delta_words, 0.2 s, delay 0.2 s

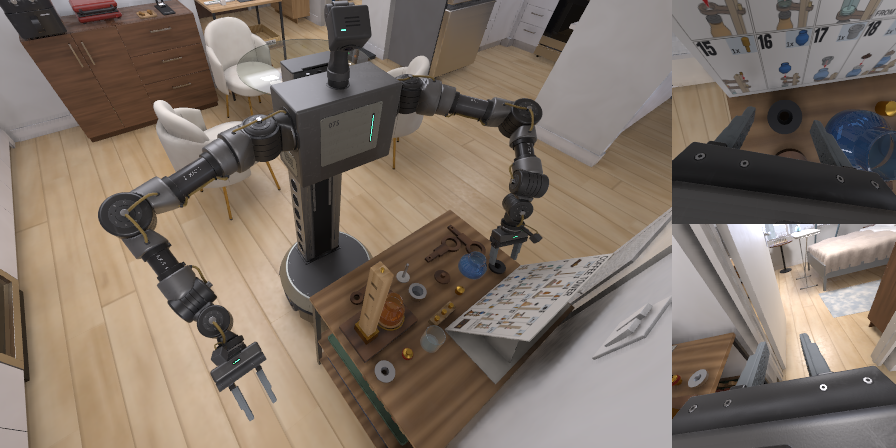R -147 763 118, 57 33 -75, -80 0 -60, 44. L 614 892 595, 9 94 -33, -97 0 -25, 77. Base. Camera 953, 2 77 64, 100 -2 0

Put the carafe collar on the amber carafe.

R right 0 tipaway 0 L left 3 down 6 near 5 tipaway 0 B500500500
